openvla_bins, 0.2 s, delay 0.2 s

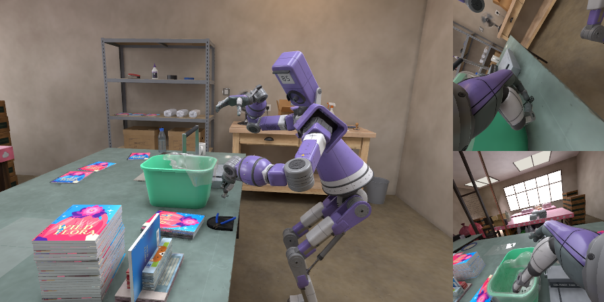R 9 -205 1420, -39 74 -55, -92 -33 21, 96, tips 15 -12 123, 21 106 124, 4 106 125, -13 107 122. L -14 215 1320, -39 88 28, -17 24 -96, 1, tips 18 -34 106, 19 -57 108, 7 -44 67, -10 -41 60. Camera 548, 2 -97 -22

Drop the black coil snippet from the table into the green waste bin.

128 128 128 128 128 128 255 128 128 128 128 128 128 128 128 128 128 128 128 140 100 119 127 126 129 0 128 128 128 128 128 128 128 128 128 128 128 128
